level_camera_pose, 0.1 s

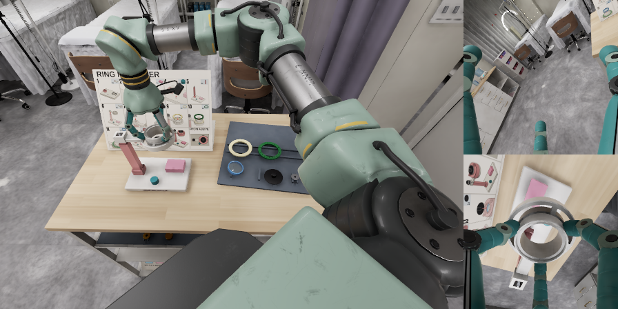R -216 405 441, 1 100 -1, -15 -1 -99, 58, tips 0 -36 146, 32 20 146, -33 19 146. L -515 301 -203, -41 10 91, 90 19 39, 142, tips 0 82 147, 71 -41 147, -71 -41 147. Base. Head -40 49. Camera 1422, 0 75 66, 100 0 0
R446601360501600499485499401058t500500500i500500500m500500500 L371575199459510591590519539142t500500500i500500500m500500500 B500500500 E500500

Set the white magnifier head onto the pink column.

R446602360502600499485499401044t500525491i466483482m533482485 L371575199459509591590519539142
